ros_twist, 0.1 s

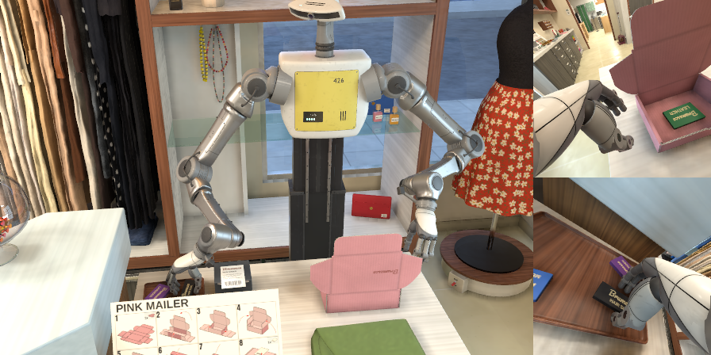R 469 -491 19, 0 0 -100, -10 -99 0, 50, tips 13 19 134, 24 86 135, 7 84 135, -11 85 132. L 463 238 132, 2 -34 -94, -99 -12 3, 49, tips 13 -18 134, 25 -84 135, 7 -84 135, -12 -85 132. Base. Camera 1850 -230 1118, -89 1 -45, 2 100 -3

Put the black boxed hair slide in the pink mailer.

right_twist: {linear: {x: 0.000, y: 0.000, z: 0.000}, angular: {x: 0.00, y: 0.00, z: 0.00}}
right_gripper: {position: 0.051}
right_thumb: {thumb_x: 0.000, thumb_y: 0.011, thumb_z: -0.003}
right_index: {index_x: 0.000, index_y: 0.000, index_z: 0.000}
right_middle: {middle_x: 0.000, middle_y: -0.010, middle_z: -0.004}
right_ring: {ring_x: 0.000, ring_y: 0.000, ring_z: 0.000}
left_twist: {linear: {x: 0.000, y: 0.000, z: 0.000}, angular: {x: 0.00, y: 0.00, z: 0.00}}
left_gripper: {position: 0.050}
left_thumb: {thumb_x: 0.000, thumb_y: 0.000, thumb_z: 0.000}
left_index: {index_x: 0.000, index_y: 0.000, index_z: 0.000}
left_middle: {middle_x: 0.000, middle_y: 0.000, middle_z: 0.000}
left_ring: {ring_x: 0.000, ring_y: 0.000, ring_z: 0.000}
cmd_vel: {linear: {x: 0.000, y: 0.000}, angular: {z: 0.00}}
